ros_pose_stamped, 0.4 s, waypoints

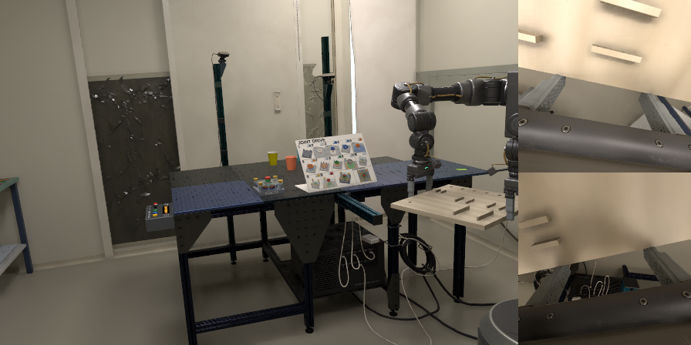R 509 -318 110, -1 -2 -100, 100 -4 0, 102. L 526 51 110, -1 2 -100, -100 4 1, 102. Base. Camera 1957 615 574, -57 -80 -20, -80 59 -7
right_pose: {position: {x: 0.5090, y: -0.3180, z: 0.1101}, orientation: {x: 0.722, y: 0.692, z: -0.009, w: 0.005}}
right_gripper: {position: 0.1022}
left_pose: {position: {x: 0.5262, y: 0.0514, z: 0.1100}, orientation: {x: -0.692, y: 0.722, z: 0.009, w: 0.003}}
left_gripper: {position: 0.1024}
base: {forward: 0.0000, left: 0.0000, turn_left: 0.000}

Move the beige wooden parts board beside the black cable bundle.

right_pose: {position: {x: 0.5101, y: -0.2989, z: 0.1158}, orientation: {x: 0.718, y: 0.696, z: 0.012, w: -0.009}}
right_gripper: {position: 0.1023}
left_pose: {position: {x: 0.5244, y: 0.0300, z: 0.1160}, orientation: {x: -0.696, y: 0.718, z: -0.014, w: -0.014}}
left_gripper: {position: 0.1023}
base: {forward: -0.0003, left: 0.0000, turn_left: -0.217}
